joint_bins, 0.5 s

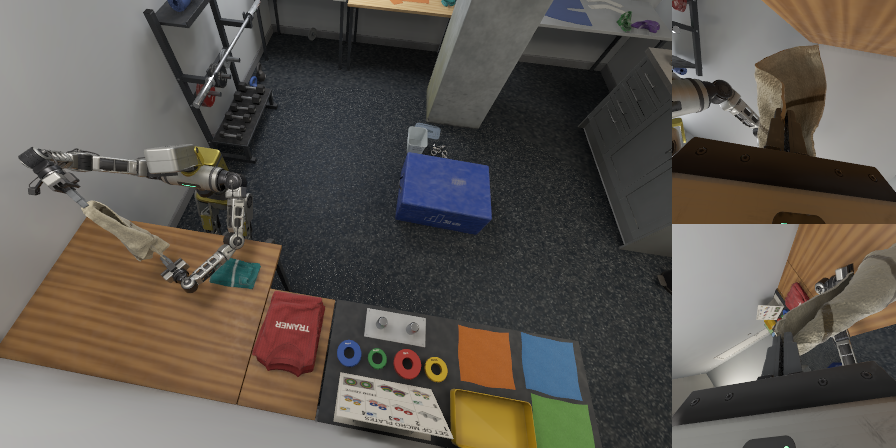R joints 142 35 -88 62 -44 82 -96, 450 -117 1457, 42 72 -56, -38 -42 -83, 3. L joints 57 10 -41 54 -53 95 -82, 467 -33 1025, -50 -87 -4, 87 -50 0, 3. Torso joints 402. Base. Camera 859 855 2361, -48 -6 -87, -17 98 2

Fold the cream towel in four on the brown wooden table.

131 138 125 126 124 140 137 0 127 153 128 178 117 103 160 1 128 128 128 128
